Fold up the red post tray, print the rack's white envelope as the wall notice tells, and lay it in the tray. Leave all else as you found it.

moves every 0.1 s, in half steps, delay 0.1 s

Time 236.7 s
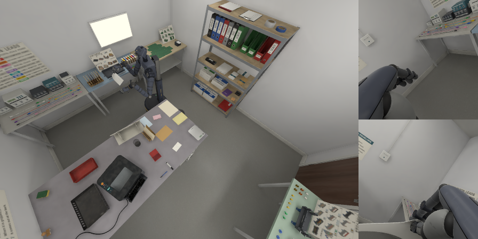C560 R260828640450571451444430456000t513538625i521548625m503549626r487547622l472549610e311884704 L307855565464593497588534534096t515512623i521394624m504394625r487393621l472397603e394882575

B567500507
B568500508
B570500508
B571500509
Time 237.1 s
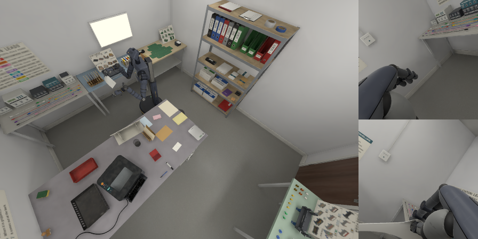C560 R235828622451571450445430455000t513538625i521548625m503549626r487547622l472549610e285884687 L283855548465593496587534535096t515512623i521394624m504394625r487393621l472397603e370882560

B572500509
B573500509
B574500508
B575500508
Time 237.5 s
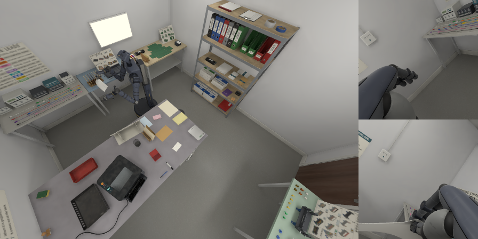C560 R208828602452571448446430453000t513538625i521548625m503549626r487547622l472549610e256884669 L258855529465593496586534537096t515512623i521394624m504394625r487393621l472397603e344882543

B575500509
B575501509
B575501509
B575500507
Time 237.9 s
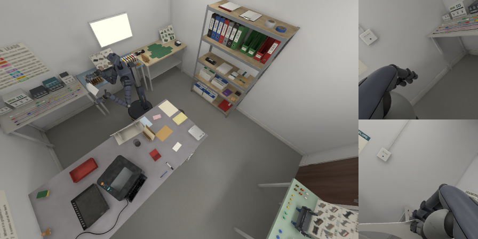C560 R184828583454571447447430452000t513538625i521548625m503549626r487547622l472549610e235884653 L236855512465593495585534540096t515512623i521394624m504394625r487393621l472397603e325882530

B574500507
B574501509
B573501509
B572500506
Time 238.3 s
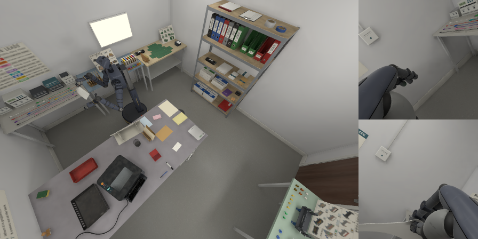C560 R158828562455571446448430451000t513538625i521548625m503549626r487547622l472549610e206884633 L212855491465593494584534542096t515512623i521394624m504394625r487393621l472397603e300882512

B571500506
B570501508
B569501508
B567500506
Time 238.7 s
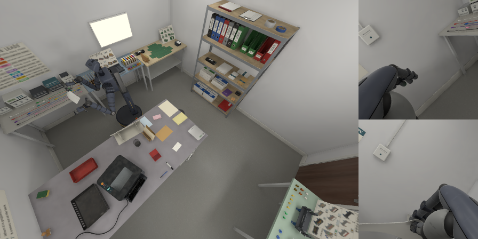C560 R130828538456571445449430450000t513538625i521548625m503549626r487547622l472549610e174884608 L186855469465593493583534544096t515512623i521394624m504394625r487393621l472397603e271882490

B565500506
B563501508
B562501507
B560500505
